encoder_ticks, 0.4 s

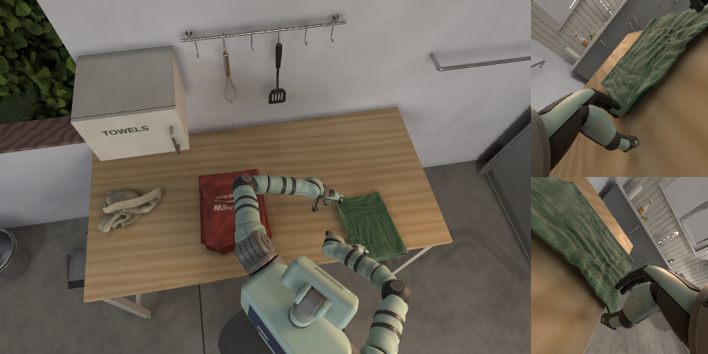R joints 83 0 -100 76 89 -121 172, 427 56 825, 7 -16 -98, 86 -49 14, 46, tips 12 10 104, 18 68 106, 4 69 105. L joints 36 64 -52 94 69 -36 20, 515 289 825, 8 -4 -100, -87 49 -9, 45, tips 13 -10 105, 18 -69 105, 3 -67 105. Torso joints 282. Base. Camera -133 -39 2335, 29 36 -89, 78 -62 0
2993,2049,908,2916,3055,676,4001,46,12,10,104,18,68,106,4,69,105,2462,2780,1457,3122,2837,1638,2272,45,13,-10,105,18,-69,105,3,-67,105,282,0,0,2048

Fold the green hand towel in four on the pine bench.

2993,2050,908,2916,3055,676,4001,46,12,10,104,18,69,105,4,69,105,2446,2842,1474,3193,2851,1627,2300,46,13,-10,105,17,-70,106,4,-67,106,282,0,0,2048
